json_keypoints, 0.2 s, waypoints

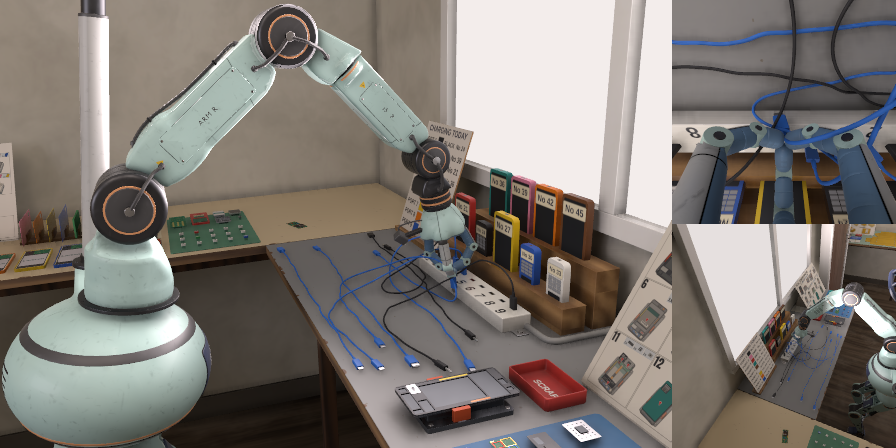R 574 -46 53, 24 -3 -97, 57 82 12, 2, tips 0 -9 133, 6 6 134, -8 4 131. Base. Camera -63 -1049 515, 34 89 -29, 93 -37 -4
{"arm": {"points": [545.6, -42.7, 169.4, 568.4, -54.7, 51.7, 580.6, -37.1, 54.2], "thumb": [0.0, -8.6, 133.3], "index": [6.2, 6.2, 134.1], "middle": [-7.8, 4.4, 130.8]}, "base": [0.0, 0.0, 0.000]}

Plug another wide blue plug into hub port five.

{"arm": {"points": [545.9, -41.9, 175.2, 569.2, -53.5, 57.6, 580.5, -37.2, 60.0], "thumb": [0.0, -4.6, 130.9], "index": [2.1, 0.8, 129.7], "middle": [-7.2, 4.7, 130.3]}, "base": [-0.1, -0.1, 0.000]}
